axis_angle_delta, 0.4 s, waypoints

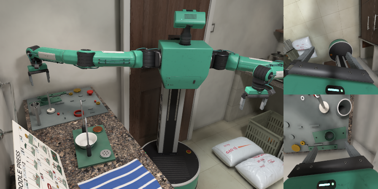R 79 -958 169, 0 0 -100, 51 -86 0, 92. L 448 316 189, 0 0 -100, 0 -100 0, 110. Base. Camera 1448 -392 814, -88 8 -47, 7 100 3

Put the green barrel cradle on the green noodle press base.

right position: -0.4 0.3 -11.0; rotation: 0.64 0.76 -0.09 0.2
left position: 0.0 0.0 0.0
base: 0.0 0.0 0.0
